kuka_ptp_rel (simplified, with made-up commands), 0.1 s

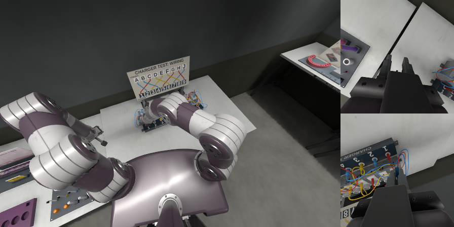R joints -40 17 71 63 -104 3 -47, 431 112 170, 40 28 -87, -21 95 21, 11. L joints 38 16 52 103 0 -19 0, 364 423 184, 37 28 -88, 61 -80 0, 32. Torso joints 842. Base. Camera 10 -9 904, 52 -8 -85, -15 -99 0

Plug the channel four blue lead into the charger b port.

R: PTP_REL {A1 0.87, A2 0.91, A3 5.44, A4 -8.22, A5 -3.01, A6 2.78, A7 0.64}
R: GRIP(0.1)
L: PTP_REL {A1 0.03, A2 0.07, A3 -0.02, A4 -0.07, A5 -0.06, A6 0.04, A7 0.03}
